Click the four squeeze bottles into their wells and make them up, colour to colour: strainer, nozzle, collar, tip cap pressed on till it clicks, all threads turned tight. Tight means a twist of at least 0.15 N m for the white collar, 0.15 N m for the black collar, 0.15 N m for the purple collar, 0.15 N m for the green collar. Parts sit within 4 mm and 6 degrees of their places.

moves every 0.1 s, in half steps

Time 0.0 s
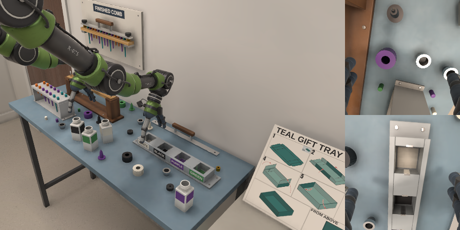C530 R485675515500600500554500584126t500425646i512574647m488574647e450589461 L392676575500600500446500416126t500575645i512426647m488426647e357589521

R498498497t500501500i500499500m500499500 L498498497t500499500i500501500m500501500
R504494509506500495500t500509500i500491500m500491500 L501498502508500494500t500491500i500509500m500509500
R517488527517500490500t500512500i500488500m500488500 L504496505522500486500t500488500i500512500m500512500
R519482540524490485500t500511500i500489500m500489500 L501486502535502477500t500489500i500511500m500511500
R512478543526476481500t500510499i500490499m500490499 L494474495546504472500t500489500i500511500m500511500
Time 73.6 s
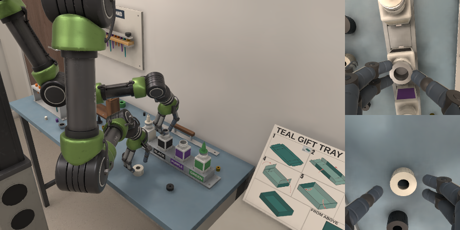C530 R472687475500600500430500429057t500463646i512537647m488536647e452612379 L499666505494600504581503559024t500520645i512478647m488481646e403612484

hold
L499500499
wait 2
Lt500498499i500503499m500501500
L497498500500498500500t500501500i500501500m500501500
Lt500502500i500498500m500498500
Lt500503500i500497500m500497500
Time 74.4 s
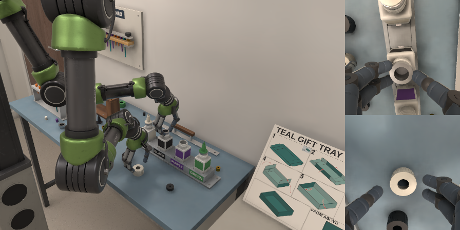C530 R472687475500600500430500429057t500463646i512537647m488536647e452612379 L500666505494600504580503559026t500522645i512477647m488480646e403611484

Lt500503500i500495500m500495500
L497496500t500505500i500495500m500494500
L496474501500498500500t500505500i500497500
L490448504500494500500i500499500
L478426514501488499500m500498500
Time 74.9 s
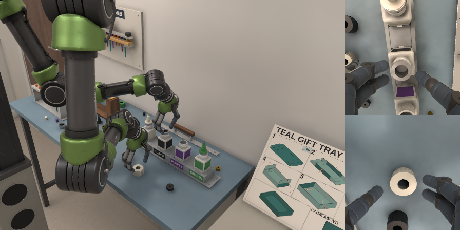C530 R472687475500600500430500429057t500463646i512537647m488536647e452612379 L499662506494600504579503561038t500528645i512472647m488474646e403611484

L459422527500482497500
L437434542500478497500
L419450558499472499500
L401472571500466500500
L389490579500460500500
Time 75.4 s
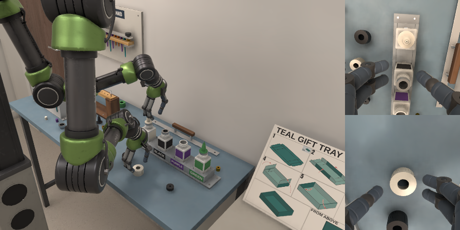C530 R472687475500600500430500429057t500463646i512537647m488536647e452612379 L486651515495600502567502574038t500528645i512472647m488473646e395614485

L381508585499456499500
L378520585500454497500
L378528585500450497500
L380532584501450499500
L381536585501448499500
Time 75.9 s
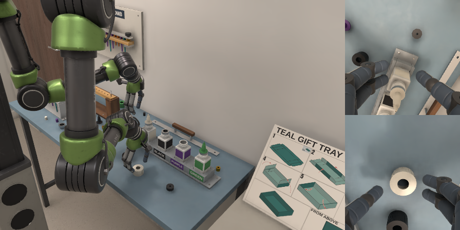C530 R472687475500600500430500429057t500463646i512537647m488536647e452612379 L462656532496600500540502592038t500528645i512472647m488473646e380616484

L382540584501448499500
L381542585501448499500
L381542582501448499500
L381542582503450497500
L381542582503452497500
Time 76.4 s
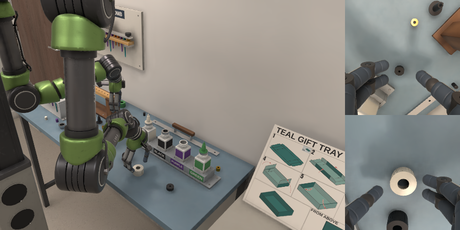C530 R472687475500600500430500429057t500463646i512537647m488536647e452612379 L439664549498600499506501600038t500528645i512472647m488473646e372616480

L381544582501454499500
L384546582501458499500
L389552579501462499500
L399560572503468500500
L426564553503476500500
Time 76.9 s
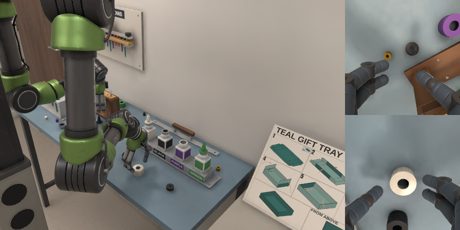C530 R472687475500600500430500429057t500463646i512537647m488536647e452612379 L418675565500600499479501598038t500528645i512472647m488473646e371616478

L454560533
L478542514
L490522504501498501500
hold
hold
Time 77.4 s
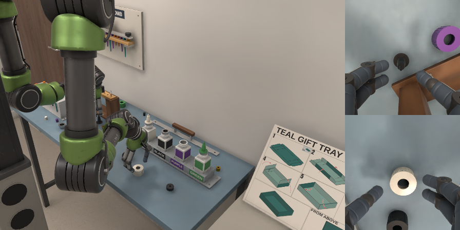C530 R472687475500600500430500429057t500463646i512537647m488536647e452612379 L413681568500600500475500597038t500528645i512472647m488473646e372616479

hold
L499514499t500497500i500505500m500503500
L500528500t500496500m500504500
L500546500i500505500
L500554497t500496500i500505500m500504500
L500550497t500496500i500505500m500504500
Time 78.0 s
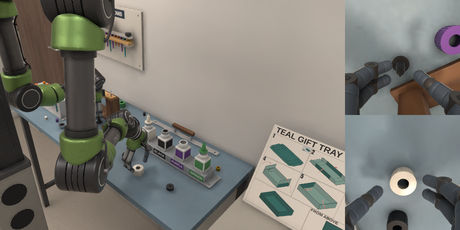C530 R472687475500600500430500429057t500463646i512537647m488536647e452612379 L413686568499600500475500597031t500525645i512477647m488476646e373616480

L500538497t500496500i500505500m500504500
L499522499t500496501i500505500m500504501
Lt500496501i500505500m500504501
Lt500496500i500505500m500504500
Lt500494500i500505500m500506500
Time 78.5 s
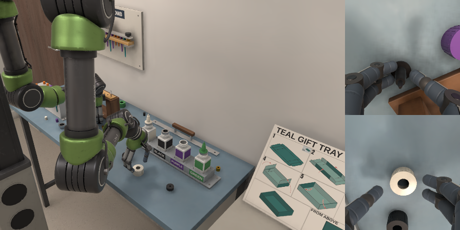C530 R472687475500600500430500429057t500463646i512537647m488536647e452612379 L413692568499600500475500597018t500518646i512485647m488482647e373616481

Lt500494500i500505500m500506500
Lt500495500i500505500m500505500
Lt500494500i500506500m500506500
L500496497t500499500i500506500m500503500
L503478491t500496498i500502498m500503498
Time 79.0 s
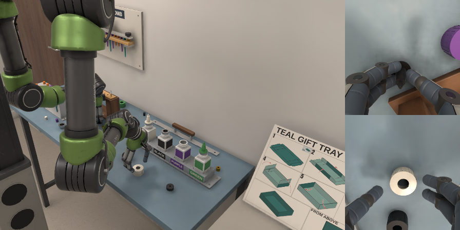C530 R472687475500600500430500429057t500463646i512537647m488536647e452612379 L413692568500600500475500597007t500513646i512490647m488487648e373616481

L508458477500504500500t500493496i500504497m500505497
L519442449500510500500i500503498
L531436419500516500500i500504498m500506498
L544438392500520500500t500494498
L553444376500524500500i500505498
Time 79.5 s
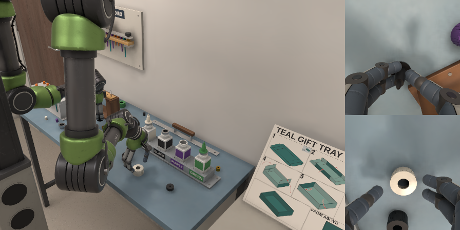C530 R472687475500600500430500429057t500463646i512537647m488536647e452612379 L418683558499600500481500598006t500512645i512490646m488487647e368616474

L560450372499528499500
L567454373499532499500
L577454377499534499500
R500500500 L586454383499538499500
L595454391499538499500
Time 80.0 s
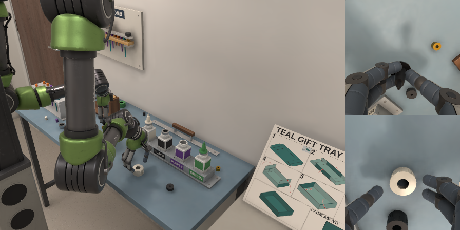C530 R472687475500600500430500429057t500463646i512537647m488536647e452612379 L432673534500600501502499600006t500512645i512490646m488488647e358615471

L603454399497540500500
L613454409497540500500
L622454418497540500500
L629454430499538499500
L635454441499536499500
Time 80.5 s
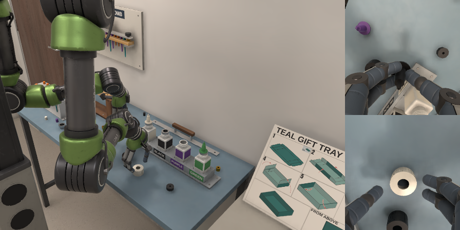C530 R472687475500600500430500429057t500463646i512537647m488536647e452612379 L454664516499600500529500596006t500512645i512490646m488488647e365616479

L638454453499534499500
L641456458499532499500
L642458465499528499500
L642464471500524500500
L635476475500520500500
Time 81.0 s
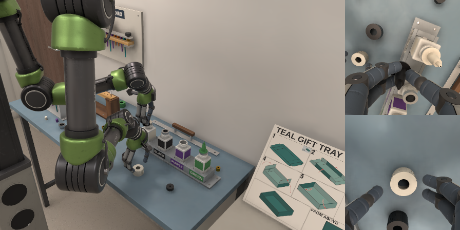C530 R473687475500600500430500429057t500463646i512537647m488536647e452612379 L482656508499600500548500588006t500512645i512490646m488488647e389615483

L621490481500518500500
L589510486
L552526492500508497500
L523526497
hold
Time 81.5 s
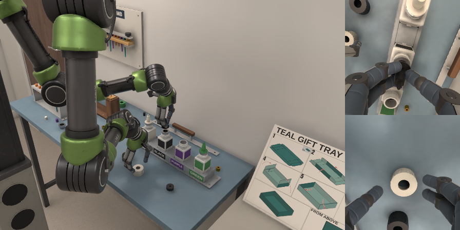C530 R473687475500600500430500429057t500463646i512537647m488536647e452612379 L499658506499600500555500583006t500512645i512490646m488488647e404611483

hold
hold
hold
L497502500494500500500
L496506501490500502500
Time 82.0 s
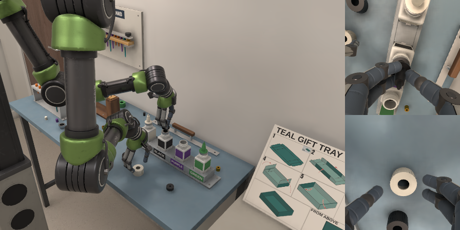C530 R473687475500600500430500429057t500463646i512537647m488536647e452612379 L499659506500600500556500583006t500512645i512490646m488488647e404611484

L496512501
L496516501
L497518500
L497516500
hold
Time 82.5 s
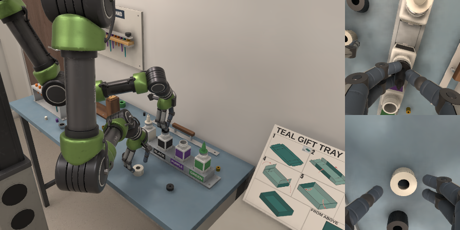C530 R473687475500600500430500429057t500463646i512537647m488536647e452612379 L499662506499600496556504583006t500512645i512490646m488488647e404611484

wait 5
L496500499
hold
hold
hold
R499514499t500505500i500495500m500495500 Lt500497500i500502500m500504499
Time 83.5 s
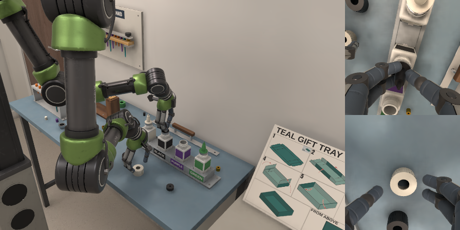C530 R473687475500600500430500429057t500463646i512537647m488536647e452612379 L499663506499600496556504583006t500512645i512490646m488488647e404611484

R499528499 Lt500501500i500501500m500501500
R499534499t500505500i500495500m500495500 Lt500502500i500498500m500498500
R497532500t500506500i500495500m500494500 Lt500503500i500497500m500497500
R497520500t500506500i500495500m500494500 Lt500504500i500496500m500496500
Rt500506500i500495500m500494500 L497494500t500508500i500490500m500492500
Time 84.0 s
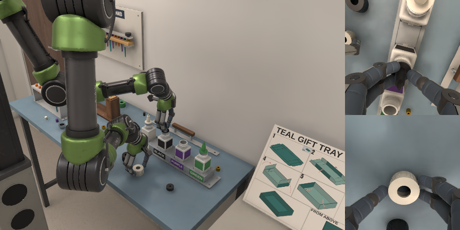C530 R473693475500600500430500429040t500471646i512529647m488528647e452613380 L499663506499600496556504583013t500516646i512487647m488484647e404611484

Rt500506500i500495500m500494500 L497472500500498500500t500515500i500483500m500485500
R499496499t500501500i500495500m500499500 L494446503t500521500i500478500m500480500
R499474499500498500500t500502499i500499500m500498499 L488426519499496499500
R499448504500496500500t500505498i500497499m500496498 L475422537497494497500i500489500
R500414514500490500500t500508498i500497499m500494499 L459434566496490499500
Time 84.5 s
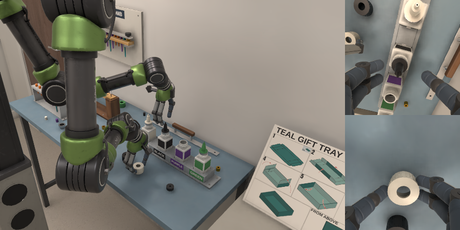C530 R473688475500600500431500428037t500473646i512527647m488526647e452612379 L497652509500600495554504584055t500537646i512465647m488464647e404611485

R500392528500486500500i500496499 L443452590496486499500
R505382547500482500500m500494499 L431476611494484497500
R508382564500478500500 L425496623493482496500
R511392580499476499500 L423510628493480496500
R513402593499474499500 L423520628494478494500
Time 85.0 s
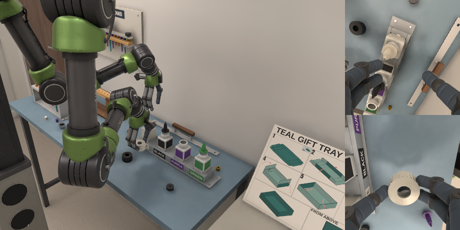C530 R474667486500600500441500419036t500474645i512527647m488526647e452614385 L484649532503599490543507590057t500538646i512464647m488464647e397613490

R516416604500474500500 L423526628494478494500
R517424611500474500500 L423528626494476494500
R516432616500476500500 L423530626494476494500
R517436617500478500500 L423530626494474494500
R516440613500480500500 L423532626494474492500
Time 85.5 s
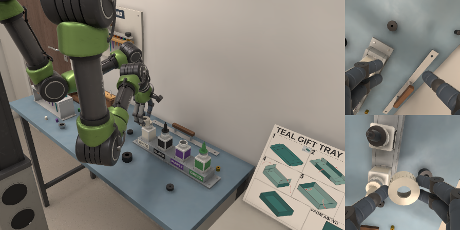C530 R478653509500600500455500411036t500474645i512527647m488526647e455616408 L469655557509599486529511595057t500538646i512464647m488464647e392613495

R516448604500484500500 L423530626494474492500
R511470580500488500500 L421532624494474492500
R508492555 L423530626496474493500
R505504527503496500500 L421532624496474493500
L423532623496474493500
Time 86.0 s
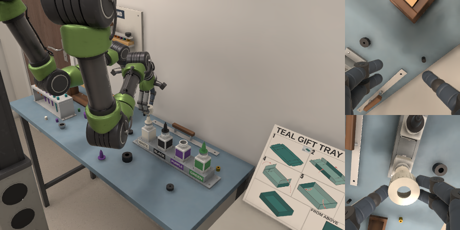C530 R480648522500600499461499408036t500474645i512527647m488526647e458615424 L456661580516597484514514598057t500538646i512464647m488464647e391612503

R500502500 L424536621496476493500
L425542620497478494500
L428552617498480493500
L432564613498480493500
L441578598498482493500
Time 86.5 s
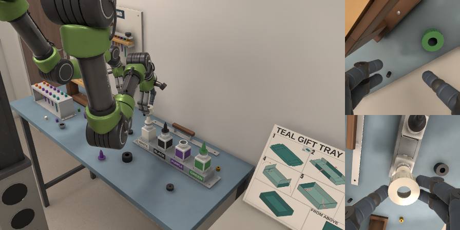C530 R480649523500600501462500408036t500474645i512527647m488526647e458615424 L441672606524596484498517599057t500538646i512464647m488464647e391607517

L450588580499484496500
L464586551500488497500
L479576527501492499500
L490550510
hold
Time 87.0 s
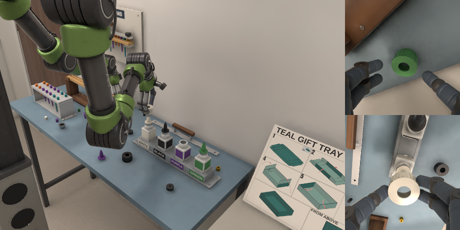C530 R480649523500600501462500408036t500474645i512527647m488526647e458615423 L435687615527595485492518598057t500538646i512464647m488464647e392600530

hold
hold
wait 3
R503498497 L501498496
L503496494
R503498494
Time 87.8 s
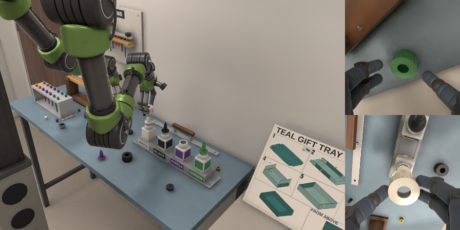C530 R480649523500600501461500408036t500474645i512527647m488526647e458615424 L435687615527595485492517598057t500538646i512464647m488464647e392600530

hold
hold
hold
hold
R501520499499500501500
R500538500497500503500
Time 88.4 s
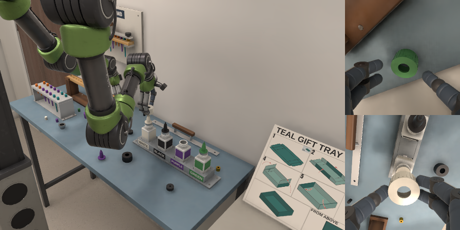C530 R480650522500600500462500408036t500474645i512527647m488526647e458615423 L435687615527595485492517598057t500538646i512464647m488464647e392600530

R501550499
R500548497
R500542497499500501500
R500538497
R500536497
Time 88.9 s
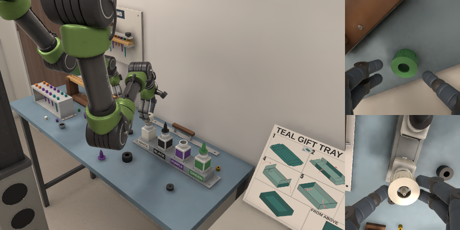C530 R480659523498600499462498408036t500474645i512527647m488526647e458615423 L435687615527595485492517598057t500538646i512464647m488464647e392600530

R500536497
R500532497
R500528497501502499500
R500518497501514499500
R501510499501530499500
